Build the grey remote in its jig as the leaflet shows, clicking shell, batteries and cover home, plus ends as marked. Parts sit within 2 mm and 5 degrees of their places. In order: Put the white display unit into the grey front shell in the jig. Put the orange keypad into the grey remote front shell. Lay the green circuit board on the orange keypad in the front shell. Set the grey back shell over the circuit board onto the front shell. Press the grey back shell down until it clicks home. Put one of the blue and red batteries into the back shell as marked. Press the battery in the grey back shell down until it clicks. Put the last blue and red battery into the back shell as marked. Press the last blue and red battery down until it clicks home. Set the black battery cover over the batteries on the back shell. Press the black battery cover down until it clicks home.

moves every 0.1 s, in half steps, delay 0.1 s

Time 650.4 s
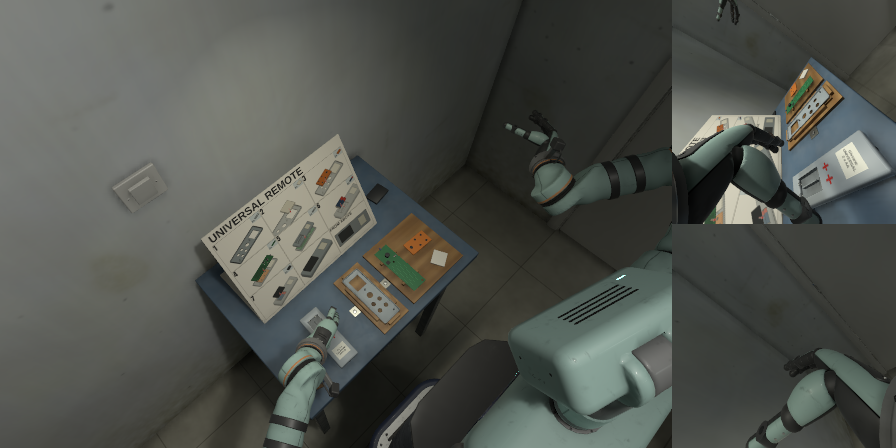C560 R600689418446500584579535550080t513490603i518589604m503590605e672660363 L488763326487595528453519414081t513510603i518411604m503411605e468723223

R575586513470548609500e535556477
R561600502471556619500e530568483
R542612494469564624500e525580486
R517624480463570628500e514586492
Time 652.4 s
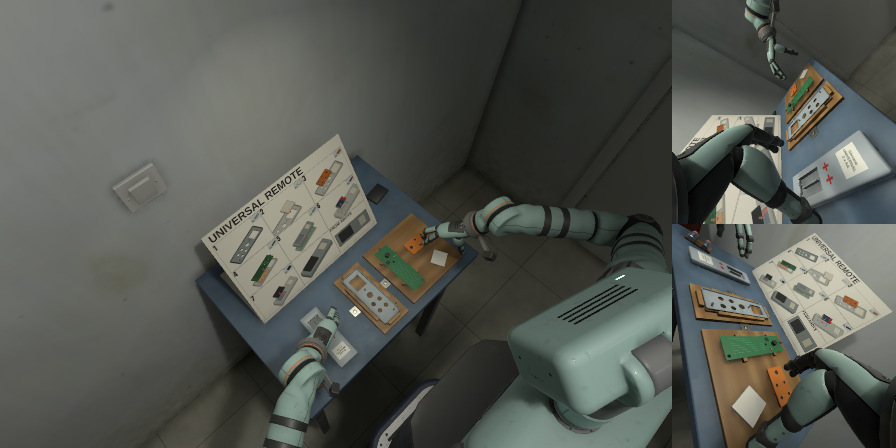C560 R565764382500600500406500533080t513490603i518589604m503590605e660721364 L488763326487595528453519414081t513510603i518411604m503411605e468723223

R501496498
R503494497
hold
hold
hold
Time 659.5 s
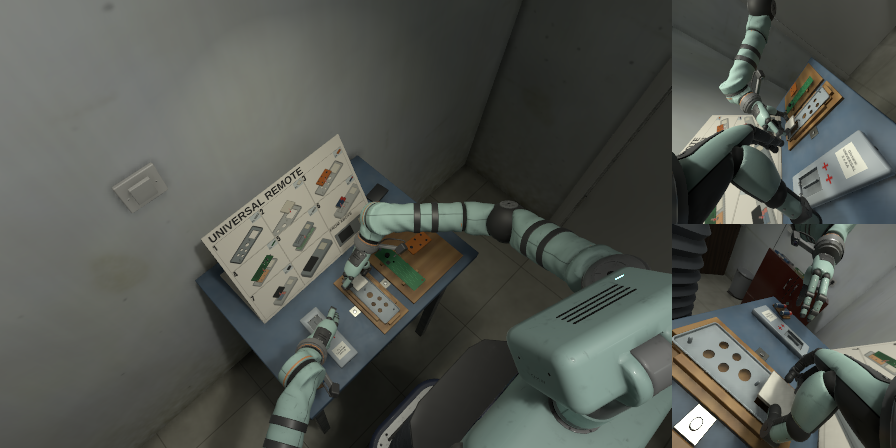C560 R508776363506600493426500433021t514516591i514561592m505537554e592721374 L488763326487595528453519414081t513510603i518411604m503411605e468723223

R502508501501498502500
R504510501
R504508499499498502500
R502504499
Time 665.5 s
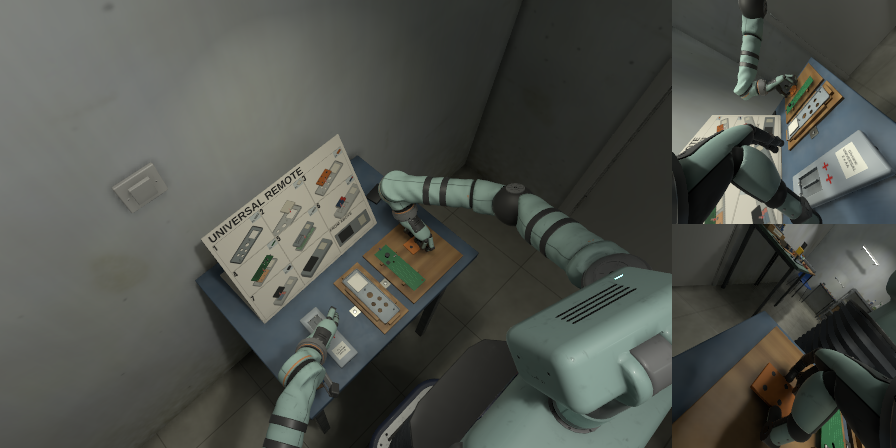C560 R551781393500600500564500423022t513515591i514562591m505536559e595713380 L488763326487595528453519414081t513510603i518411604m503411605e468723223

Rm500500497
hold
R501490498
R501474498
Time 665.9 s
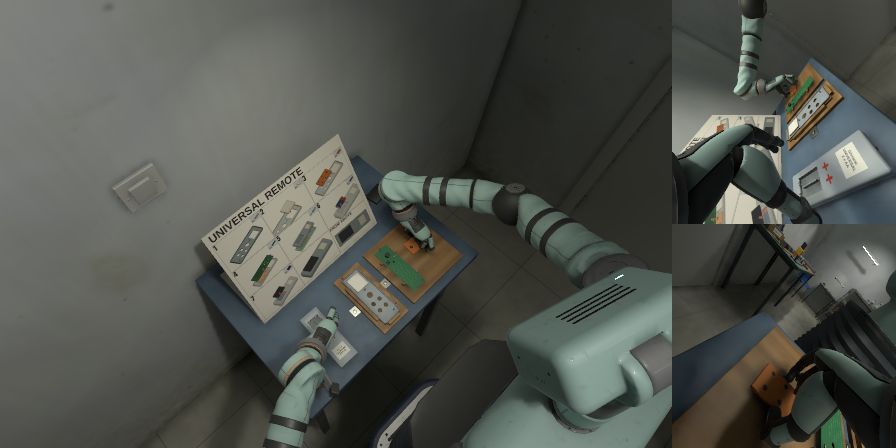C560 R551781393500600500564500423022t513515591i514562592m505536555e595713380 L488763326487595528453519414081t513510603i518411604m503411605e468723223

R498460492504510505500m500501499
R489452476508524512500
R479458458510538520500
R471472446510548526500
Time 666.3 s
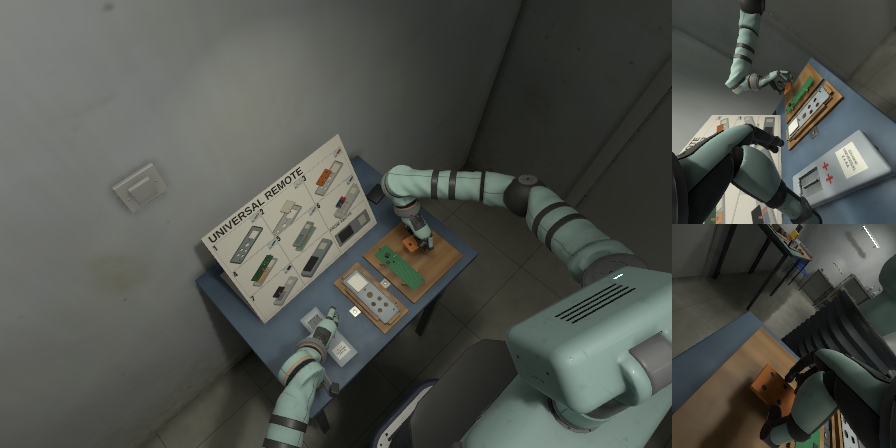C560 R549772390494600505554507416022t513515591i513562592m505537554e601710383 L488763326487595528453519414081t513510603i518411604m503411605e468723223

R466482441509556531500
R463486440505560532500
R461490439498560528500
R458494436489562520500
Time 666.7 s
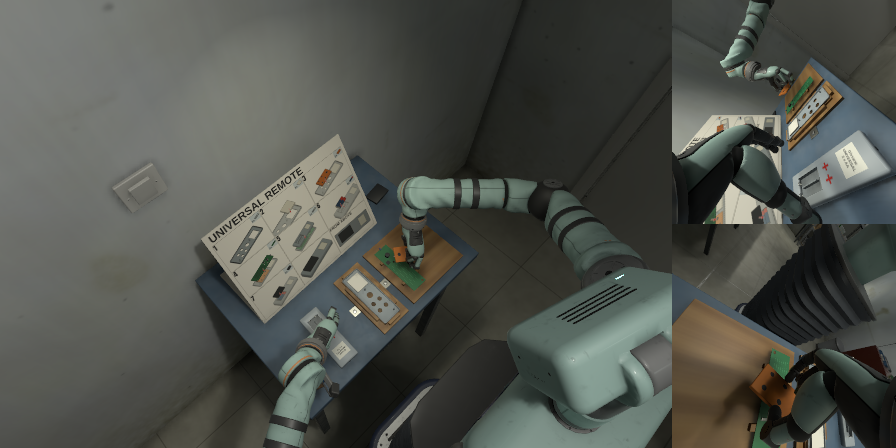C560 R541769378478596517512520403022t513515591i513562592m505537554e615714383 L488763326487595528453519414081t513510603i518411604m503411605e468723223

R455498434480562510500
R454500439475560501500
R455504442472560492500
R456508444470558482500
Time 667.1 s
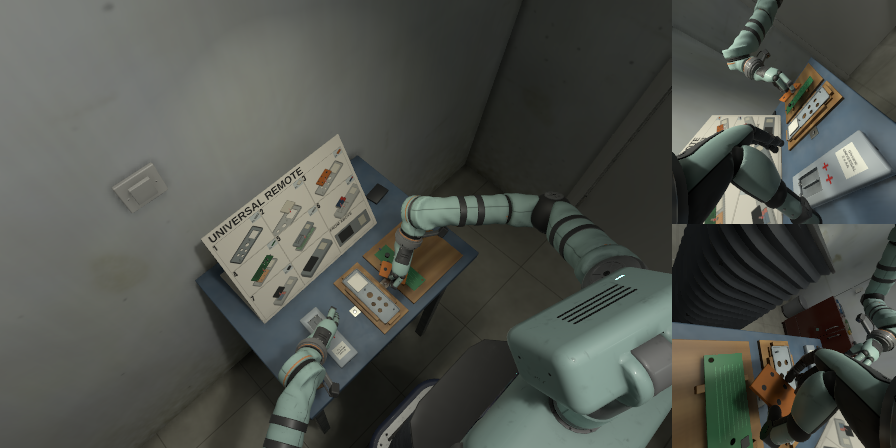C560 R532769366479597515471509405022t513515591i513562592m505537554e617721379 L488763326487595528453519414081t513510603i518411604m503411605e468723223

R459510448472554477500
R462512451476550476500
R470518463482540480500
R485524477490524488500
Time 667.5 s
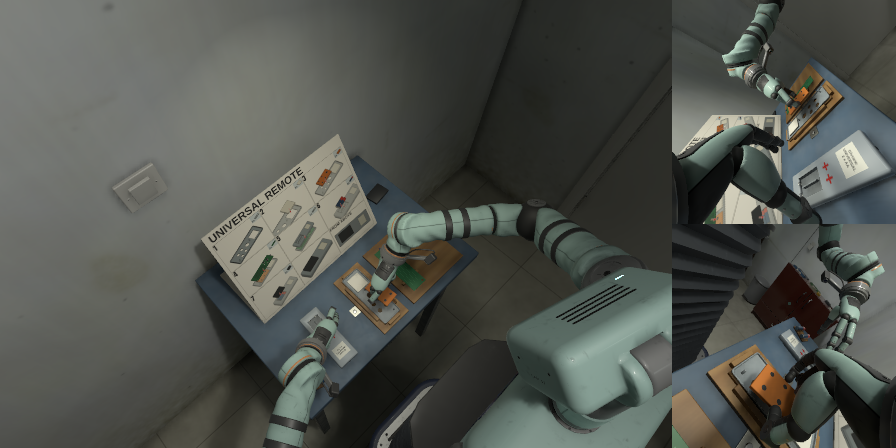C560 R522772353501600498432499427022t513515591i513562592m505537554e609724376 L488763326487595528453519414081t513510603i518411604m503411605e468723223

R495520489
R501508496500502500500
hold
hold
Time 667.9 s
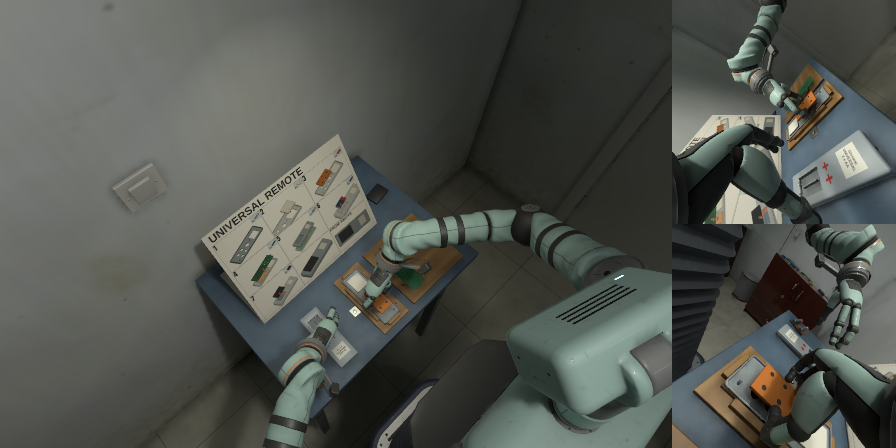C560 R521776351505600495427500432022t513515591i513562592m505537554e607726374 L488763326487595528453519414081t513510603i518411604m503411605e468723223

hold
R502502499499500502500
R502506499497500505500
R502508499497500505500
R502508499497500505500
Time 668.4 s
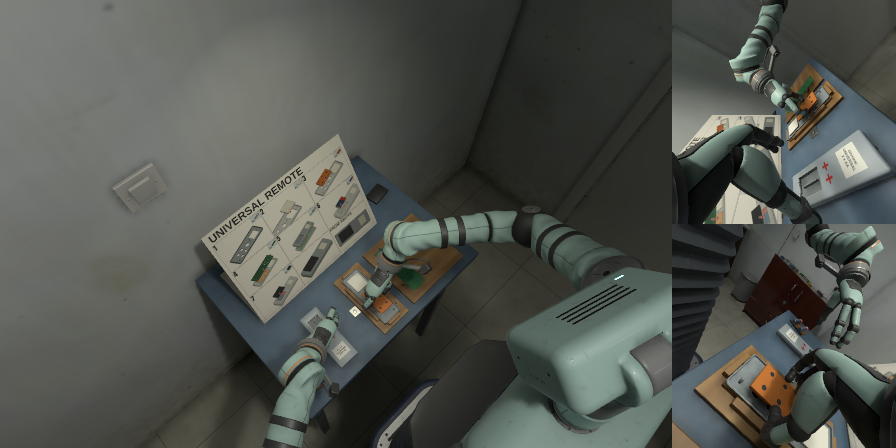C560 R521777351503600494427498432022t513515591i513562592m505537554e607727374 L488763326487595528453519414081t513510603i518411604m503411605e468723223

hold
hold
hold
Rt500502500i500498499
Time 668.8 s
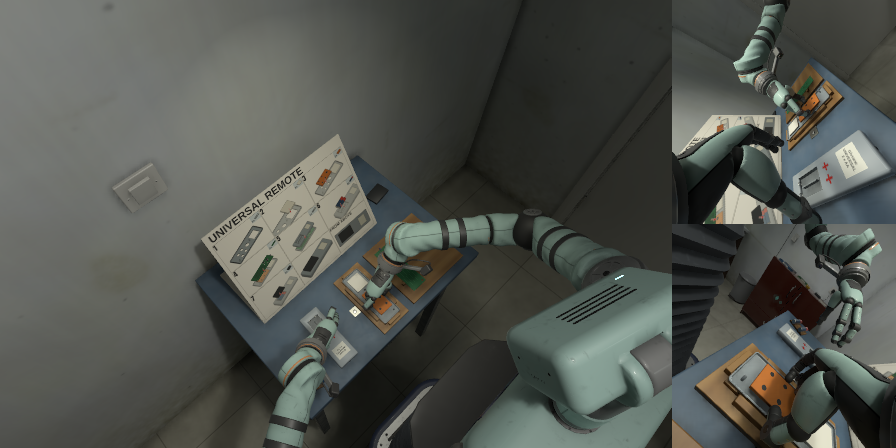C560 R521779351501600492427495432022t513515591i513562592m505537554e608729373 L488763326487595528453519414081t513510603i518411604m503411605e468723223

Rt499500500i500499500
Rt500499500i500501500
Rt500498500i500502500
Rt500497500i500503500
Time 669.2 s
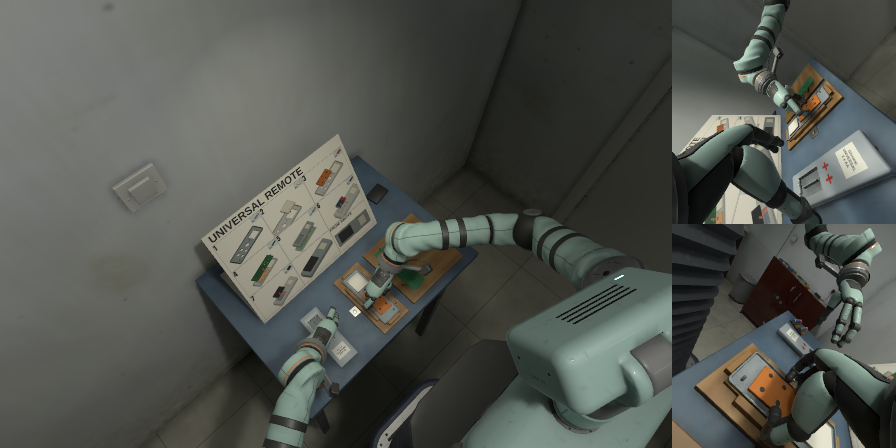C560 R521779351501600492427495432023t513514591i513563592m505537554e608729373 L488763326487595528453519414081t513510603i518411604m503411605e468723223

Rt499496500i499505500m500499503
Rm500500505
Rt500499500m500499506
Rm500500505
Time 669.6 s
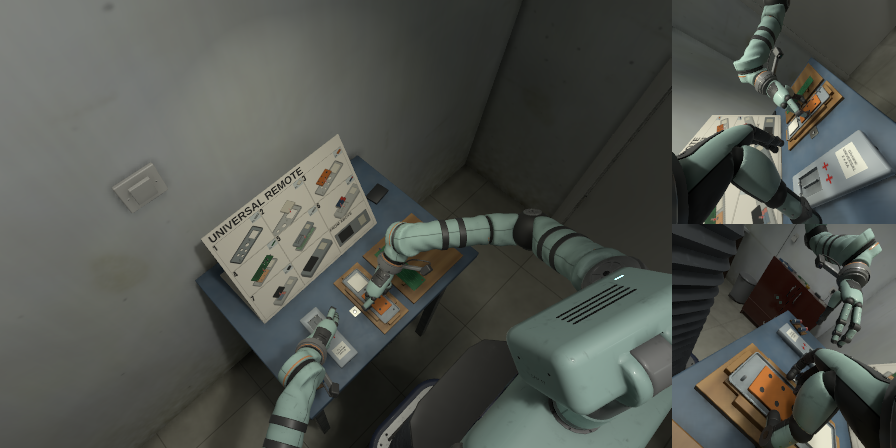C560 R521779351501600492427495432029t512511591i513568592m505537558e608729373 L488763326487595528453519414081t513510603i518411604m503411605e468723223

hold
Rm500500502
Rm500500501
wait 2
R502482499t500496503i500504503
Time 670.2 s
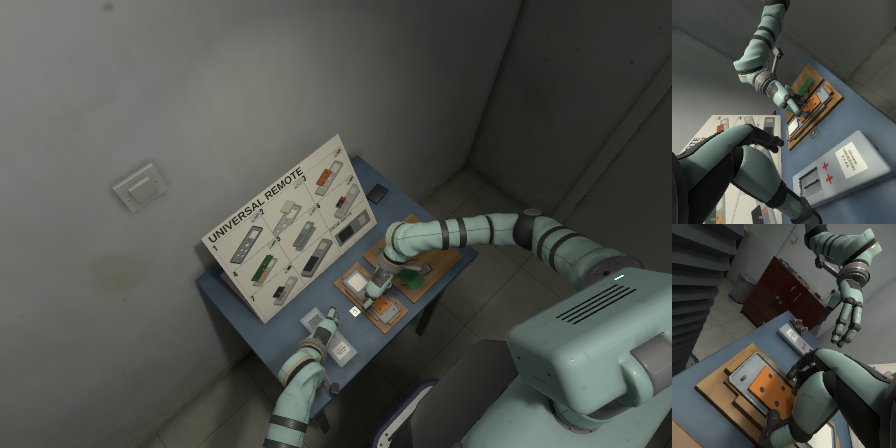C560 R521779351501600492427495432029t513511591i513568592m505536562e608729373 L488763326487595528453519414081t513510603i518411604m503411605e468723223

R505466503503500503500t500495503
R518458518510500514500e534494509
R531460534517500520500
R545476553518502520500
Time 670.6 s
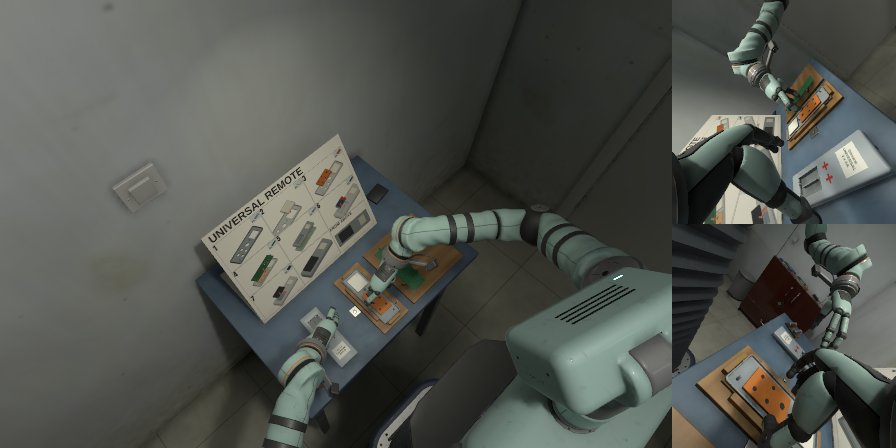C560 R523772354494600498427494432035t513506594i513572595m505536562e612727375 L488763326487595528453519414081t513510603i518411604m503411605e468723223

R554494567515502514500
R554504574503500497500
R547506572492500480500
R530504551491500478500
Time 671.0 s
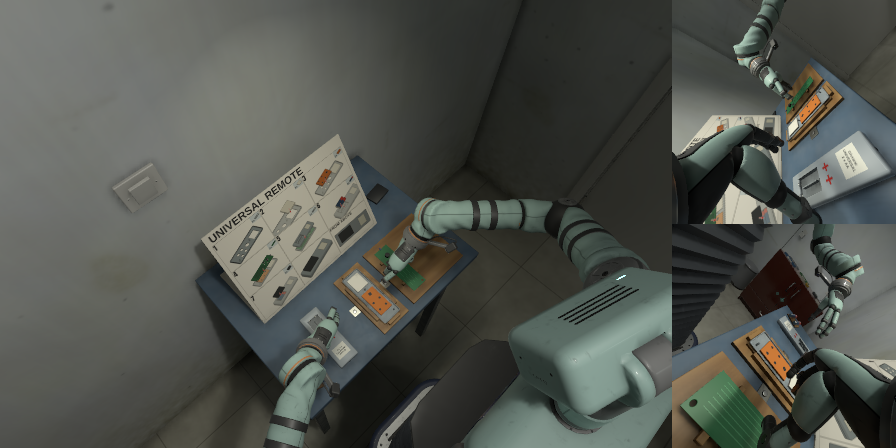C560 R534771369490599504427496432036t513506594i513572595m505536562e625724377 L488763326487595528453519414081t513510603i518411604m503411605e468723223

R516500526493500485500
R509498510498500492500
hold
R502498499
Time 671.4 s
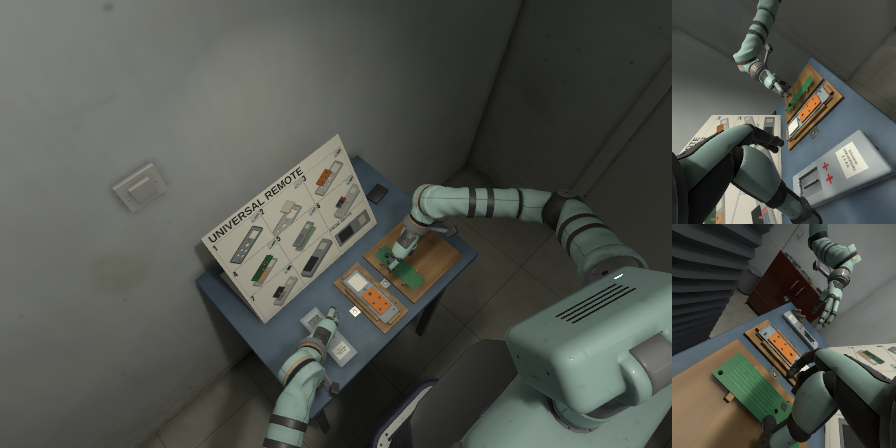C560 R537772375500600500427500432036t513506594i513572595m505536562e624720380 L488763326487595528453519414081t513510603i518411604m503411605e468723223

hold
R499500498
R501514498
R501530498
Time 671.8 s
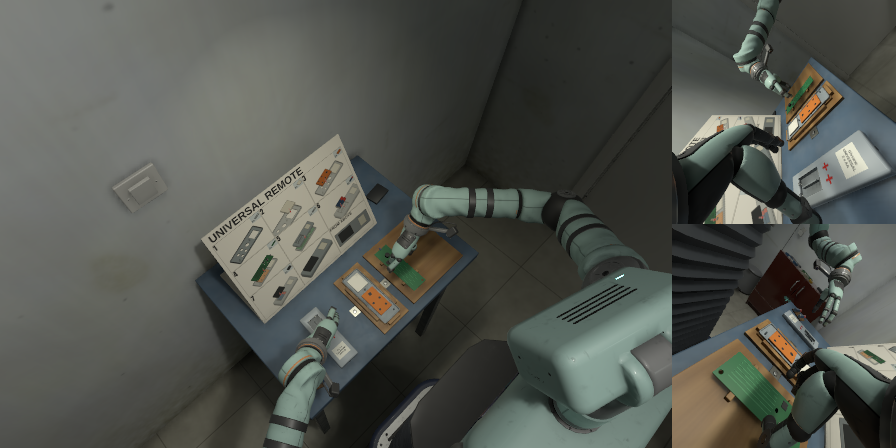C560 R537773375500600500427500432036t513506594i513572595m505536562e624720380 L488763326487595528453519414081t513510603i518411604m503411605e468723223

R501536498
R501532498
R502518499
hold
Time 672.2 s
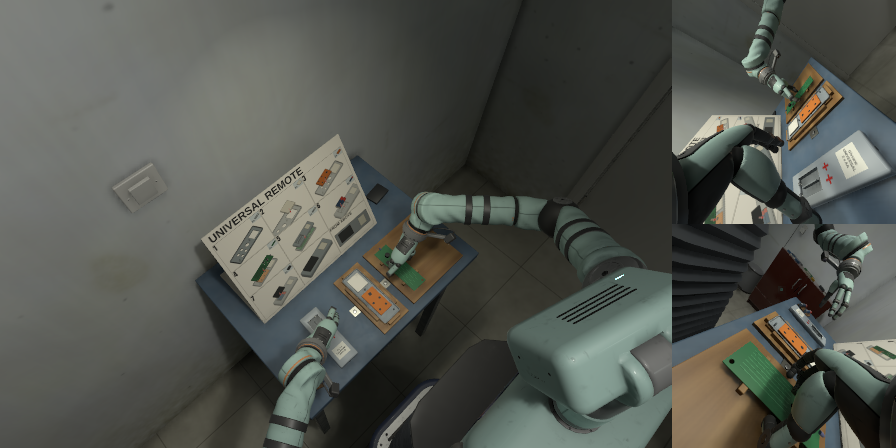C560 R538780375500600500427500432036t513506594i513572595m505536562e623723377 L488763326487595528453519414081t513510603i518411604m503411605e468723223

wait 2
Rt500505497i500496497
hold
Rt500504497i500496497
Rt500504499i500497499
